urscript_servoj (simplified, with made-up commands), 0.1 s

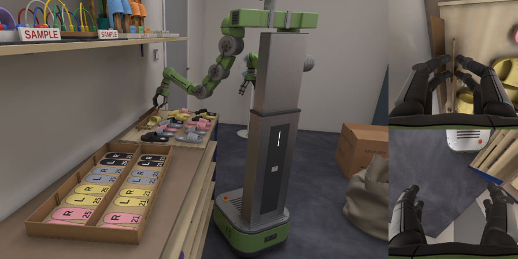R joints -9 -54 90 82 105 165 24, 356 -155 163, 0 0 -100, 0 100 0, 126, tips 18 -74 147, 18 74 147, -18 74 147, -18 -74 147. L joints 30 25 2 85 133 117 164, 543 505 77, 19 27 -94, -55 -77 -33, 8, tips 18 12 146, 18 -12 147, -18 -12 146, -18 12 146. Torso joints 759. Base. Camera -1197 992 575, 85 -38 -36, -40 -91 1
right: servoj([-0.1498, -0.9485, 1.5773, 1.4351, 1.8313, 2.8767, 0.4102])
right: rq_move(0)
right: set_thumb([0.018, -0.074, 0.147])
right: set_index([0.018, 0.074, 0.147])
right: set_middle([-0.018, 0.074, 0.147])
right: set_ring([-0.018, -0.074, 0.147])
left: servoj([0.5231, 0.4415, 0.0406, 1.4856, 2.3182, 2.0351, 2.8568])
left: rq_move(238)
left: set_thumb([0.018, 0.012, 0.146])
left: set_index([0.018, -0.012, 0.147])
left: set_middle([-0.018, -0.012, 0.146])
left: set_ring([-0.018, 0.012, 0.146])
set_torso([0.759])
set_base([0.000, 0.000, 0.0000])

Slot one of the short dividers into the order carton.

left: servoj([0.5264, 0.4521, 0.0197, 1.4559, 2.3524, 1.9741, 2.8928])
left: rq_move(239)
left: set_thumb([0.018, 0.011, 0.147])
left: set_middle([-0.018, -0.011, 0.146])
set_base([0.000, 0.000, -0.0001])
